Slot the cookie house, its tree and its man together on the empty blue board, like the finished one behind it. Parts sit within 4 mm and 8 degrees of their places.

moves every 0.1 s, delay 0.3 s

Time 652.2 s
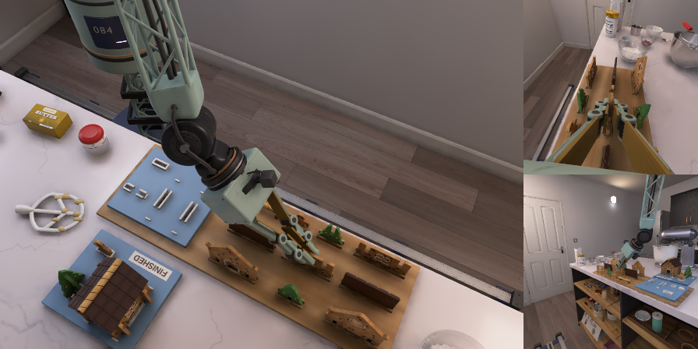C557 R519702336562571466452500412008e440544422

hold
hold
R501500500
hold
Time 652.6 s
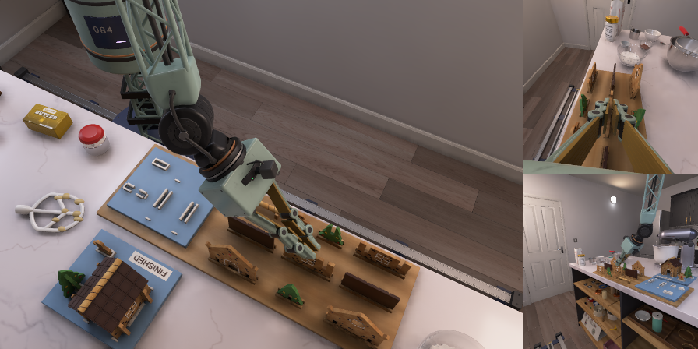C557 R519696336562571466452500412007e438539425

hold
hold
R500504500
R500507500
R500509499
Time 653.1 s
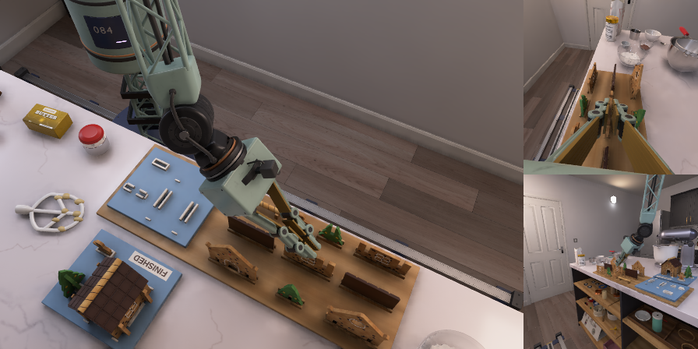C557 R519696336562571467452500412007e438539425

R500507499
hold
R500503500499500500500
R500503501
